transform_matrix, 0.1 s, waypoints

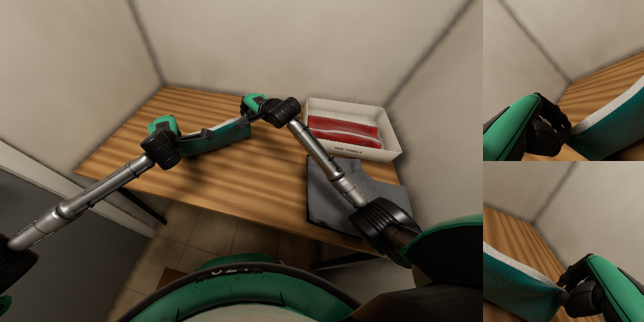R 584 -104 147, 40 14 -91, 86 28 42, 0, tips 18 44 122, 21 61 127, 4 57 126, -12 50 122, -27 52 109. L 509 141 147, 41 12 -90, -87 -24 -43, 0, tips 15 -46 122, 21 -58 126, 5 -55 125, -13 -50 121, -28 -52 109. Base. Head -7 49. Camera 102 -31 529, 59 -7 -80, -12 -99 -1
right matrix: -0.313 0.861 0.402 0.584 0.950 0.281 0.136 -0.104 0.004 0.424 -0.906 0.147; gripper: 0.000; thumb: 0.018 0.044 0.122; index: 0.021 0.061 0.127; middle: 0.004 0.057 0.126; ring: -0.012 0.050 0.122; little: -0.027 0.052 0.109
left matrix: 0.271 -0.869 0.413 0.509 -0.963 -0.241 0.123 0.141 -0.007 -0.431 -0.902 0.147; gripper: 0.000; thumb: 0.015 -0.046 0.122; index: 0.021 -0.058 0.126; middle: 0.005 -0.055 0.125; ring: -0.013 -0.050 0.121; little: -0.028 -0.052 0.109
base: 0.000 0.000 0.000
head: -0.119 0.852

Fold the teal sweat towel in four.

right matrix: -0.313 0.854 0.416 0.573 0.950 0.280 0.140 -0.107 0.003 0.439 -0.899 0.132; thumb: 0.021 0.077 0.102; index: 0.020 0.033 0.114; middle: 0.004 0.045 0.120
left matrix: 0.268 -0.862 0.430 0.498 -0.963 -0.237 0.124 0.137 -0.005 -0.448 -0.894 0.127; thumb: 0.020 -0.077 0.102; index: 0.020 -0.034 0.114; middle: 0.005 -0.044 0.120
head: -0.108 0.854
